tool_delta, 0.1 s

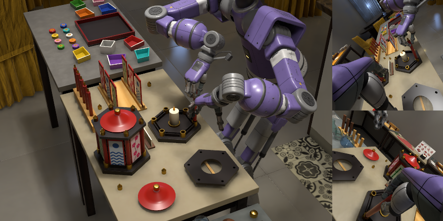R 97 1132 1555, -3 100 -1, -72 -3 -69, 7, tips 15 35 124, 23 55 125, 6 59 125, -11 43 56. L 124 1047 1291, -1 100 0, 69 0 -72, 96, tips 15 12 123, 21 -106 124, 4 -106 125, -13 -107 122. Base. Camera 1270, -1 61 79, 100 2 0

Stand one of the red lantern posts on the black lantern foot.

R500500507500500500493t500511497i500497499m500490495r500500500 L500500500 B500500500
